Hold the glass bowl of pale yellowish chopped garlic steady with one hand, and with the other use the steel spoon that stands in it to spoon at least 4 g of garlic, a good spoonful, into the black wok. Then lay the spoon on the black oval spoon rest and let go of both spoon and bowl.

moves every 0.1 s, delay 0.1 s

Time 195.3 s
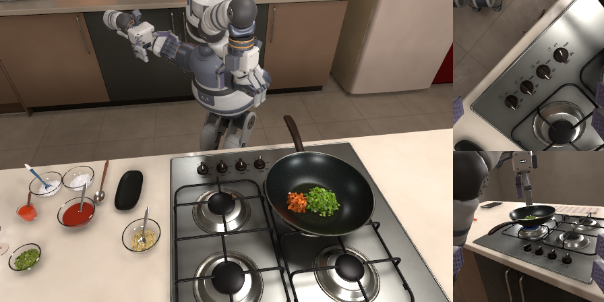C543 R444615505569510429428512432120e373629602 L508622441500600500580500439120e487596497

hold
R500499499
R498494497499500499500
R495487492497501496500
R491478487494503494500
R487469481492505492500e501492491
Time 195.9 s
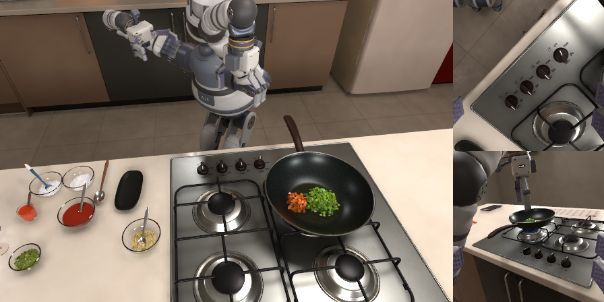C543 R443612502569505428428512432120e373629600 L508622441500600500580500439120e487596497

R480461475491507490500e502489488
R472456468490510488500e501489484
R462453462489513487500e501489481
R452452457489518487500
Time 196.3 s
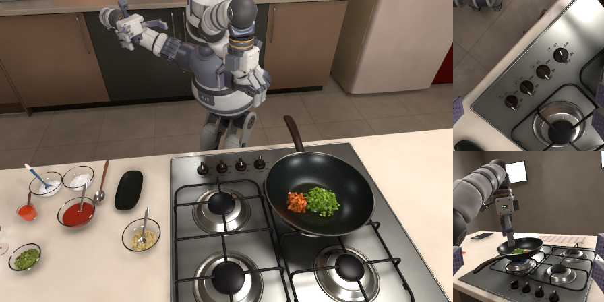C543 R434595491560486421423515438120e373624594 L508622441500600500580500439120e487596497

R442457453492523486500
R433463450495527486500e503489472
R426475449499529487500e504490470
R422491449505531489500e506491468
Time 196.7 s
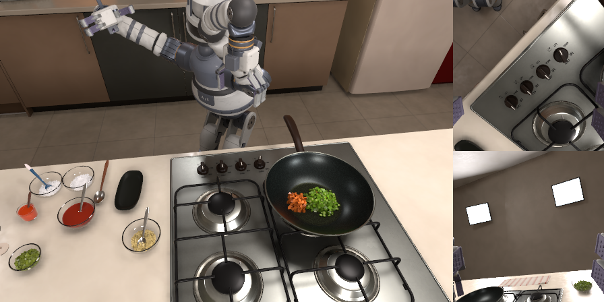C543 R413579474534470411412523459120e375620586 L508622441500600500580500439120e487596497

R423506452512531490500e507492466
R429522456519529491500e509493464
R441537461525524492500e510495463
R456551466529517492500e512496462
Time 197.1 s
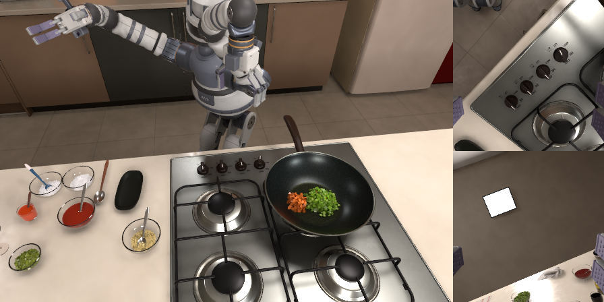C543 R379582452487488402408539507120e379615568 L508622441500600500580500439120e487596497

R475555473532509493500e515495464
R494559479533502494500e517496465
R511557485533493495500e518498466
R521551490530486497500e518499467
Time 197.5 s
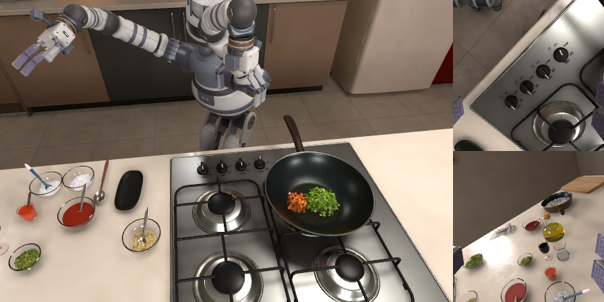C543 R371605441479533408413537533120e385614554 L508622441500600500580500439120e487596497

R524538495525481500500e519500471
R523527499519479503500e518500475
R520517501513478504500e516502479
R518510503508478505500e513502482
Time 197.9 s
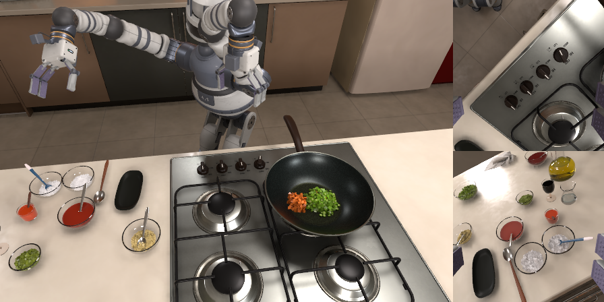C543 R380620439502561421406527519120e392614543 L508622441500600500580500439120e487596497

R517506503505479505500e513502485
R516503503502481504500e511502487
R515500502500483503500e510501489
R513500502499486503500
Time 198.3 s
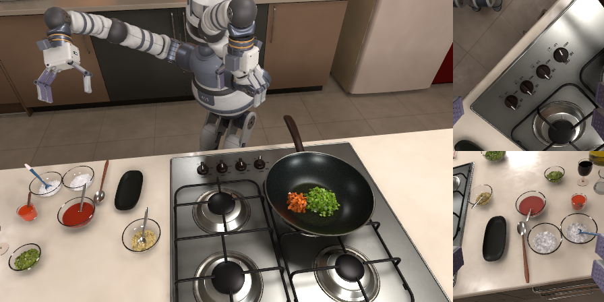C543 R387622440520566428402520492120e396615538 L508622441500600500580500439120e487596497

R510498501499490502500
R506499501500494501500
R503499501500497500500
hold
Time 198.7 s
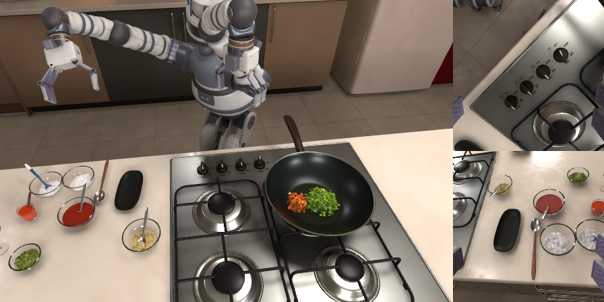C543 R391621441528566430404518479120e398616535 L508622441500600500580500439120e487596497

hold
hold
hold
L500501499
L498503494499500500500
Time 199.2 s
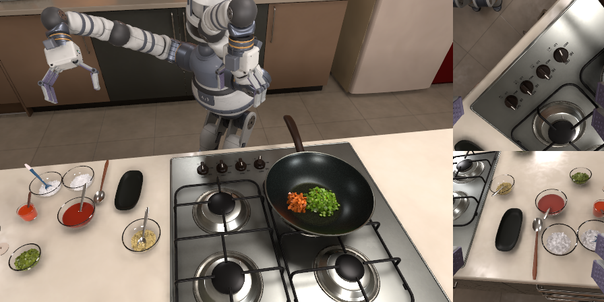C543 R391621441528566430404518479120e398616536 L508622441500600500580500439120e487596497

L495507485497500501500
L490512475495499502500e503500495
L485517465493498503500e504500493
L477521457490498506500e504501491
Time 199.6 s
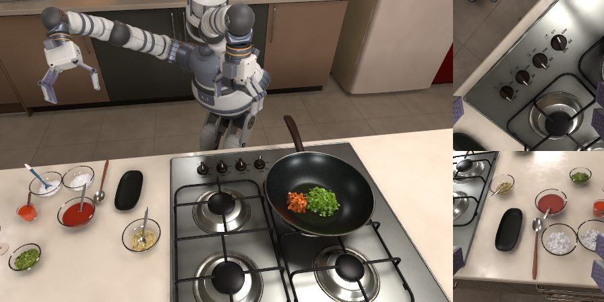C543 R391621441528566430404518479120e398616536 L505625434498600496580499440120e488596496

L467525449488496509500e504502489
L456528444486494513500e504503487
L445527442485491518500e505502487
L434525443486488524500e505503486
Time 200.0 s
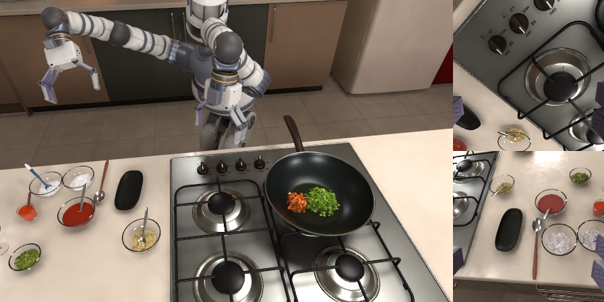C543 R391621441528566430404518479120e398616535 L490636412486597479584501446120e490597490

L425519446487484531500e506503485
L418512451490480537500e507504485
L415503457494476542500e508504485
L419492464499473547500e509504486
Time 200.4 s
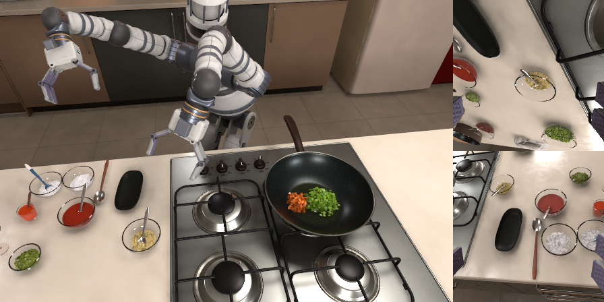C543 R391621441528566430404518479120e398616535 L455644389451576457587539469120e493600481

L427483469505469551500e510504486
L440477474512466553500e511504485
L454472478517465554500e512503486
L469476482522464554500e513504485
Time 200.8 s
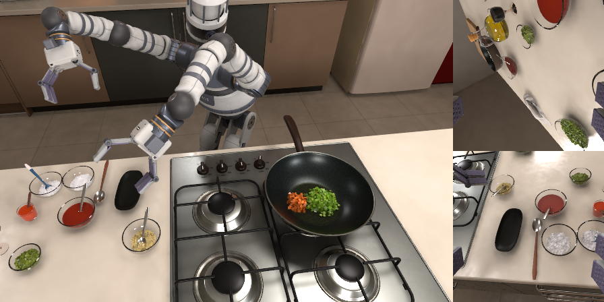C543 R391621441528566430404518479120e398616536 L429636378433540437542590513120e495603474

L483481486527463552500e514505485
L496488490530465548500e515505485
L506496493530467542500e515506485
L513504497529470534500e513507486
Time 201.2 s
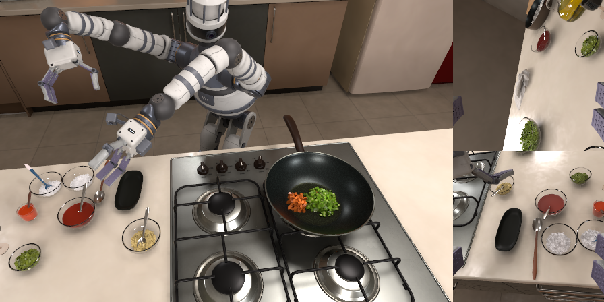C543 R391621441528566430404518479120e398616536 L425631374446528420471582549120e500604470

L516510504528473527500e512506488
L517513510526476523500e513505489
L517512513524478519500e511503492
L515512514522482515500e509504493
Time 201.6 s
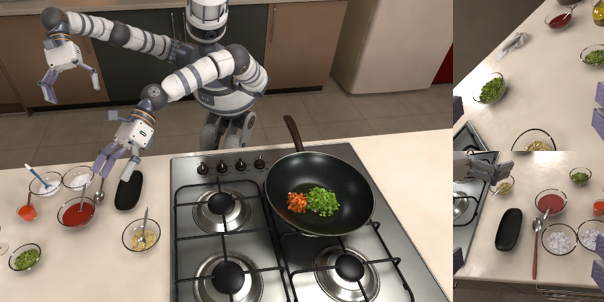C543 R391621441528566430404518479120e398616535 L433636377466545417422536552120e506607464

L512510514519485511500e507504494
L510508513515488508500e506503495
L507504511511491506500e505502497
L505504507507495503500
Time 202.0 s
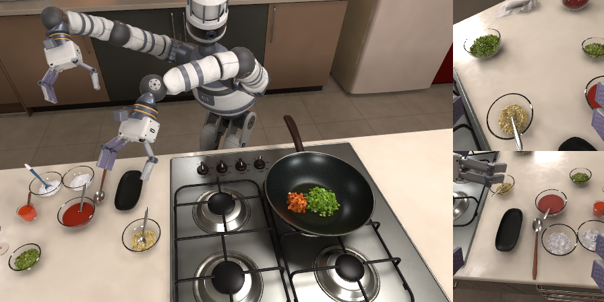C543 R391621441528566430404518479120e398616535 L437639382473559424410513542120e509608462

L502502503504498501500
hold
hold
hold
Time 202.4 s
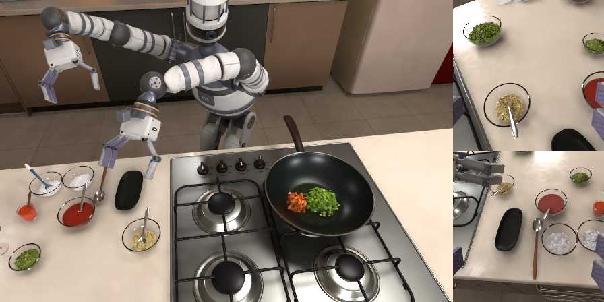C543 R391621441528566430404518479120e398616535 L437639383474561425409511541120e509608462

L505512491500501502496
L511524482500501504500
L514531476500501505500
L513529477500501506500
L513529478500501506500
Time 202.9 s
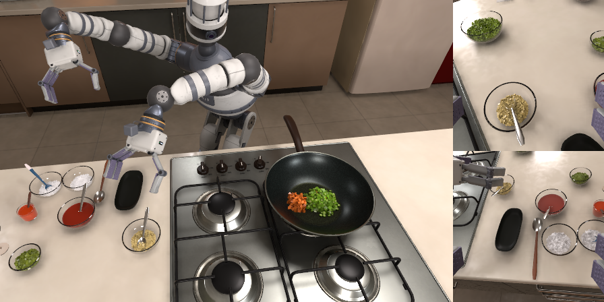C543 R391621441528566430404518479120e398616535 L441647377470560426409506542118e513611458

L513527479499502505500
L509518486500501503500
L503506495
hold
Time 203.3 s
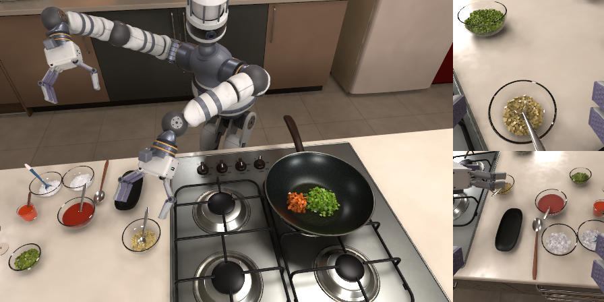C543 R391621441528566430404518479120e398616535 L446658369465558426410500543116e518617453

L500500501
hold
hold
R500500500 L498511494500501500500
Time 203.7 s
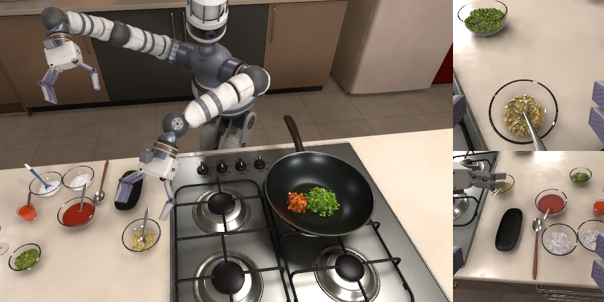C543 R391621441528566430404518479120e398616535 L446658369465558426410500543116e518617453

L498522489501501499500
L498528486502501499500
L497525487
L497523489501501500500
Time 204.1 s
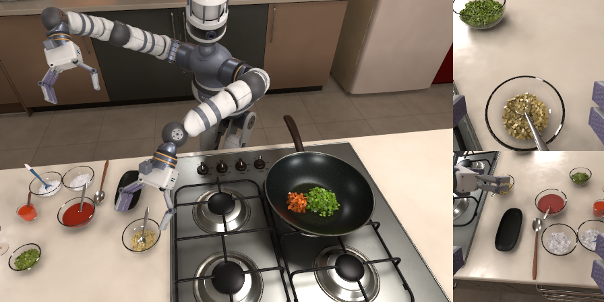C543 R391621441528566430404518479120e398616535 L445666364465559428410500544116e515624450

L497521491
L497518492
L498515494
L499508496
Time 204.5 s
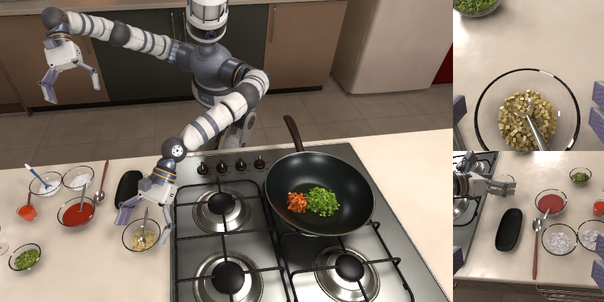C543 R391621441528566430404518479120e398616535 L444674361464560429411500545116e512630448

hold
L499500500
L499500501500500500471
hold
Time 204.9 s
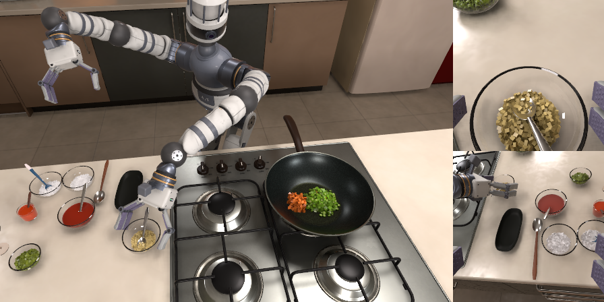C543 R391621441528566430404518479120e398616535 L443676360464560428411500545116e511630448

hold
hold
hold
hold
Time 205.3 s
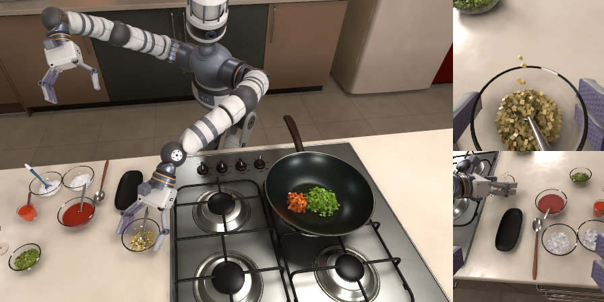C543 R391621441528566430404518479120e398616535 L443676360464560428411500545095e511630448

L500499500
L500491502
L500480505
L500472510
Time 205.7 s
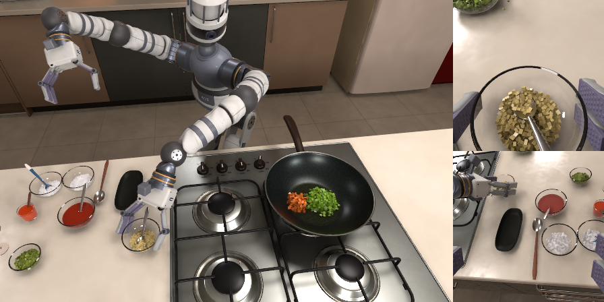C543 R391621441528566430404518479120e398616535 L443674361464560428411500545095e512628449

L499470515
L497469520500501500500
L496470525500503499500
L494474531501507499500
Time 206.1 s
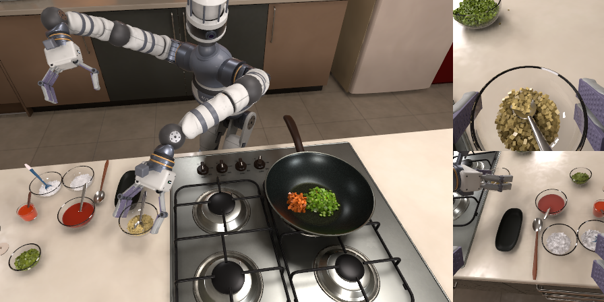C543 R391621441528566430404518479120e398616535 L443661367463560429411500546095e516620452

L492480537501511500500
L490487542501514500500
L488491546501517500500
L487492547501518500500
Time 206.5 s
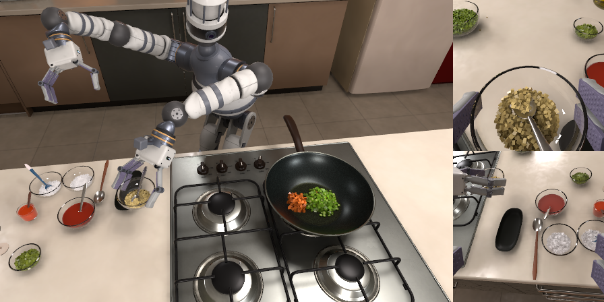C543 R391621441528566430404518478120e398616535 L439654383453560435420500559095e525613455

R503501499500500500460 L487492548501519500500
R519509492500500500460 L488493548501519500500e522508496
R536518485500500500460 L488493548500519500500e521516491
R544522482 L489492547500518500500e516513493
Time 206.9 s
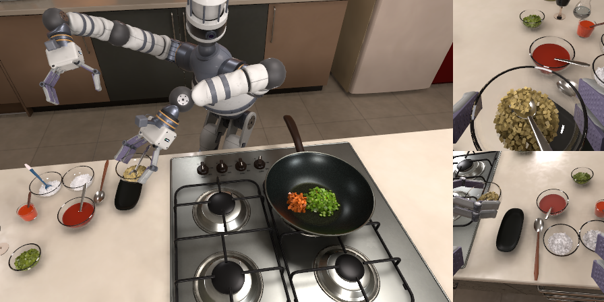C543 R396624439528566430404518479119e397616537 L434650403438560450438500578095e534615454

R542520483499500500460 L489491545501517500500e510506498
R539519485499500500460 L490492542501514500500e506507497
R534518487500500500460 L492492535501510500500e503504498
R522510492500499500460 L495493521e501501499
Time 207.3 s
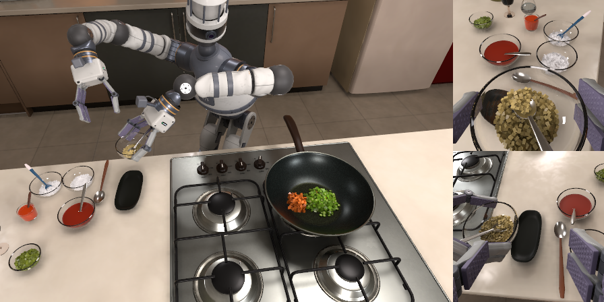C543 R413632432527566430404518479080e398615536 L430647421429560464455501590095e537617454

R509505497500499500460
R501501500499500499460 L499500502500501500500
R500500500500500499481
R500499500500500500500
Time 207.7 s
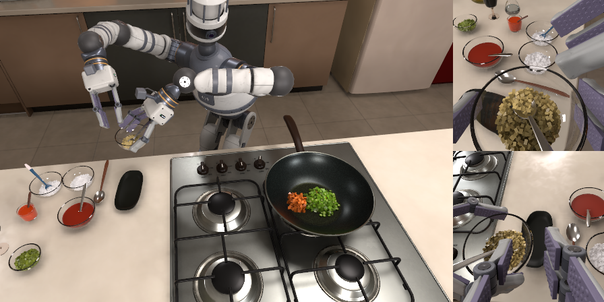C543 R417634430528566430404518478020e398615536 L429646424428560467458500591095e537618453

hold
hold
hold
R502508494
R505516487
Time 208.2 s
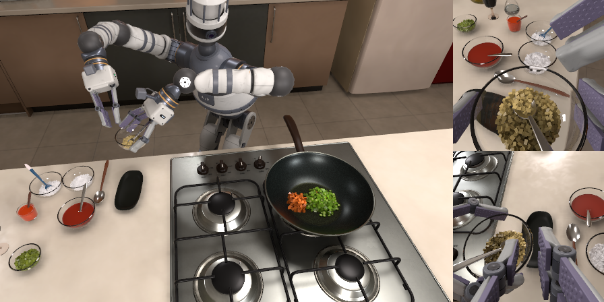C543 R417634430528566430404518478020e399615535 L429646424428560467458500591095e537618453

R506520485
R506517487
R505514489
R504511491
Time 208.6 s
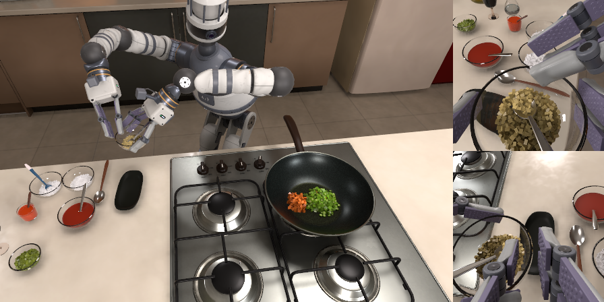C543 R419642425528566430404518478020e401620530 L429646424428560467458500591095e537618454

R502507494
hold
hold
R500499500500500500480
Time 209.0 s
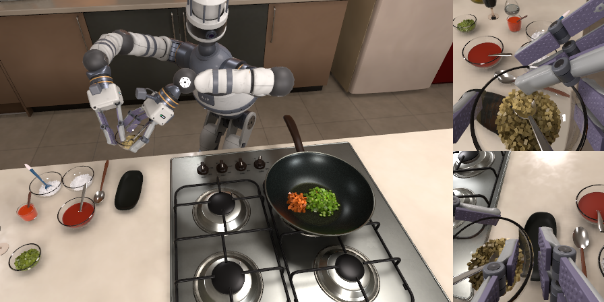C543 R420644423528566430404518478020e402621529 L429646424428560467458500591095e537618454

R500500500
hold
hold
hold
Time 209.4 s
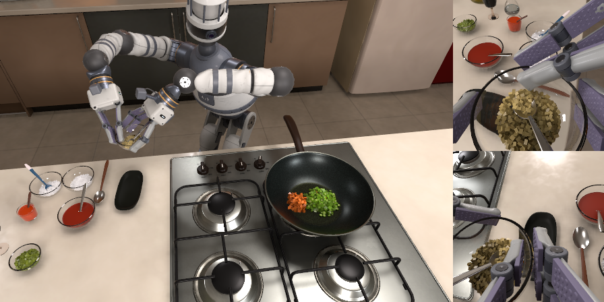C543 R420644423528566430404518478006e402621529 L429646424427561468459500591095e537618453

hold
L499500500499497500521
R500499500
hold
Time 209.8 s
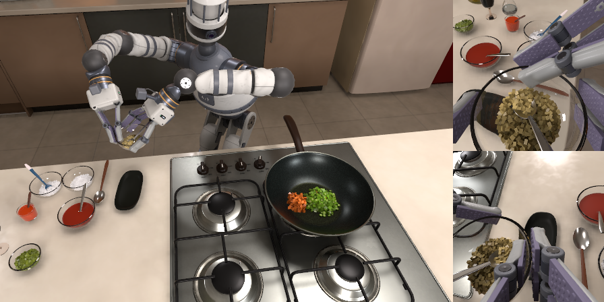C543 R420644423529566430404517476005e402622529 L429646424427560468460500592095e537618453

hold
hold
hold
L502498500
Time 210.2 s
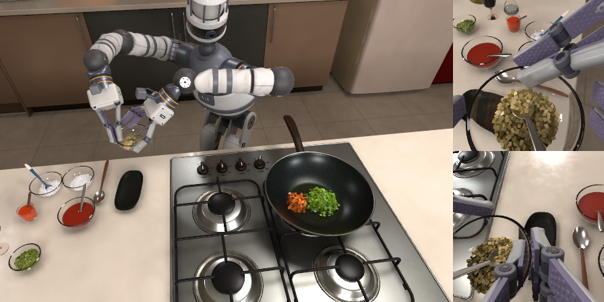C543 R420644423528566430404518478004e402621529 L429646424428560467458500591116e537618453

L509488504e508503500
L518478509501499500460e513505500
L524475515502496498460e513504501
R500499500500501500500 L525477519503492495460e508500502
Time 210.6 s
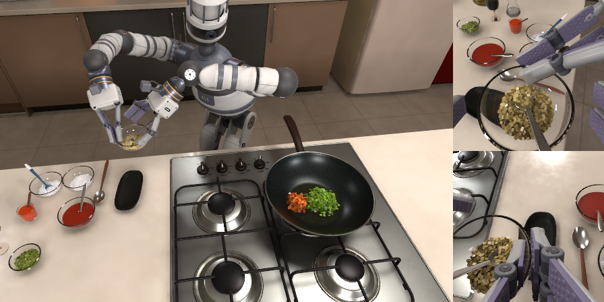C543 R420644423528566430404518478004e402621529 L435639428429561466456500590116e542619454

R499500502501505500500 L525481523504489493500e502495503
R499500503503508500500 L526484526506486492500e496491504
R499499503503506500500 L524489525506486491460e492490504
R500500502 L519494521505487491460e490492503
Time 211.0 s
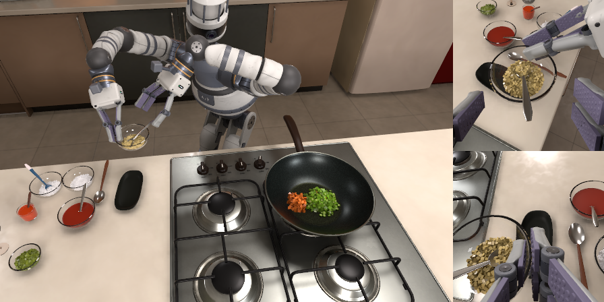C543 R420644423522568430403518486004e403619530 L446632438442570458441499581076e541616455

R499500501500501500500 L510501512504491494460e488495501
L502507504503495496460e491501498
R500499500e502497501 L499507500501498498460e494502497
L499504499500499499476
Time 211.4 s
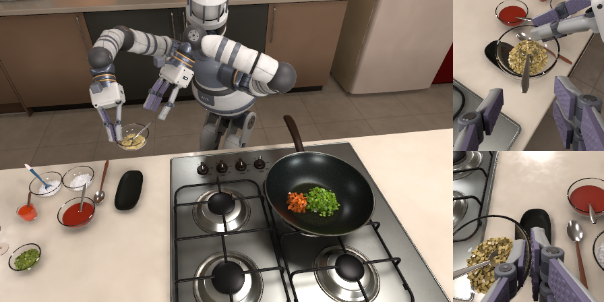C543 R419644424522568430402518487004e403618530 L448633440450575456434500575039e539616455

hold
hold
hold
hold
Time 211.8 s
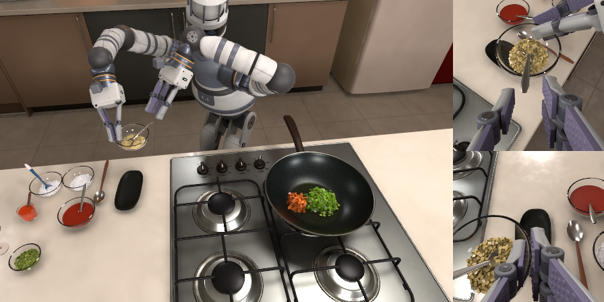C543 R419644423521568430402518487004e403618530 L448634440451575456433500575028e538616455

hold
hold
L496508494500504500500
L491515488500507500500
L489518486501506500500
